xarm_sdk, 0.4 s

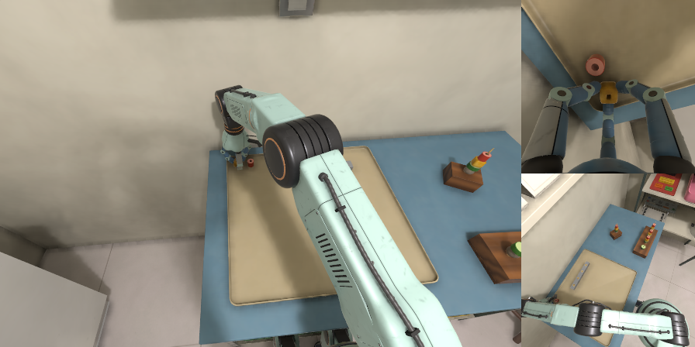R 614 219 830, -1 0 -100, -60 80 0, 26, tips 0 -21 146, 19 11 147, -18 11 146. Base. Camera 50 201 1469, 61 -7 -79, -11 -99 0
arm.set_servo_cartesian([613.9, 218.6, 830.1, 179.7, -0.2, -143.0])
arm.set_gripper_position(156)
arm.move_thumb(0.0, -20.6, 146.5)
arm.move_index(18.5, 10.8, 146.7)
arm.move_middle(-18.1, 10.7, 146.4)
base.move(0.0, 0.0, 0.0)

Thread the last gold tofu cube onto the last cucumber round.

arm.set_servo_cartesian([607.1, 205.9, 869.8, 179.8, 0.0, -144.0])
arm.set_gripper_position(66)
arm.move_thumb(0.0, -17.1, 145.3)
arm.move_index(13.4, 7.4, 144.7)
arm.move_middle(-12.9, 8.1, 144.6)
base.move(0.0, -0.2, 0.0)
